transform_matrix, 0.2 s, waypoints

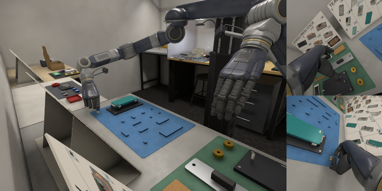R 557 -302 17, 0 0 -100, 25 97 0, 2, tips 18 34 104, 18 60 105, 6 43 72, -10 40 64, -21 39 58. L 429 268 193, 0 0 -100, -100 0 0, 96, tips 15 12 123, 21 -106 124, 4 -106 125, -13 -107 122, -28 -104 102. Base. Camera 836 436 386, -57 -73 -38, -77 63 -5
right matrix: -0.969 0.247 -0.004 0.557 0.247 0.969 -0.003 -0.302 0.003 -0.004 -1.000 0.017; gripper: 0.002; thumb: 0.018 0.034 0.104; index: 0.018 0.060 0.105; middle: 0.006 0.043 0.072; ring: -0.010 0.040 0.064; little: -0.021 0.039 0.058
left matrix: 0.000 -1.000 -0.002 0.429 -1.000 0.000 -0.001 0.268 0.001 0.002 -1.000 0.193; gripper: 0.096; thumb: 0.015 0.012 0.123; index: 0.021 -0.106 0.124; middle: 0.004 -0.106 0.125; ring: -0.013 -0.107 0.122; little: -0.028 -0.104 0.102
base: 0.000 0.000 0.000

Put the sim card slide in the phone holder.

right matrix: -0.919 0.395 0.002 0.556 0.395 0.919 0.003 -0.302 0.000 0.004 -1.000 0.017; gripper: 0.009; thumb: 0.018 0.029 0.107; index: 0.018 0.064 0.108; middle: 0.006 0.043 0.075; ring: -0.010 0.040 0.066; little: -0.022 0.039 0.060
left matrix: 0.000 -1.000 -0.001 0.430 -1.000 0.000 -0.001 0.268 0.001 0.001 -1.000 0.193
